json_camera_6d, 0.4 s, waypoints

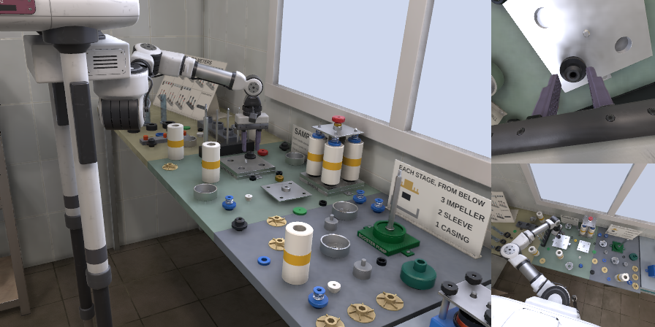R 18 -58 1593, -3 93 36, -97 6 -24, 37. Base. Camera 588, 4 -93 -36
{"arm": {"position": [0.018, -0.058, 1.593], "rotation": [0.248, 0.359, -0.900, -0.968, 0.061, -0.242], "gripper": 0.037}, "base": [0.000, 0.000, 0.000]}

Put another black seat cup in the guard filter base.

{"arm": {"position": [0.036, -0.107, 1.599], "rotation": [0.396, 0.288, -0.872, -0.918, 0.121, -0.378], "gripper": 0.041}, "base": [0.000, 0.000, 0.000]}
